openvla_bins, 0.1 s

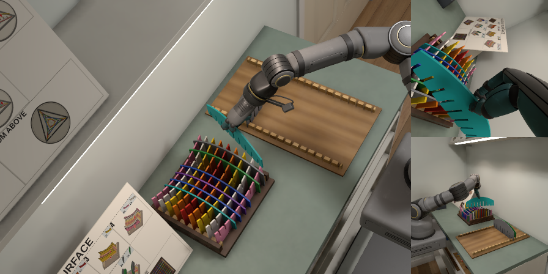R 77 -27 1475, -10 35 93, -80 53 -28, 0, tips 12 33 104, 17 45 106, 3 46 105. Base. Camera 1453, -14 -55 -83

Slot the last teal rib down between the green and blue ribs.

120 134 126 126 122 118 0 128 128 128 128 128 128 128 128 128 128 128 128
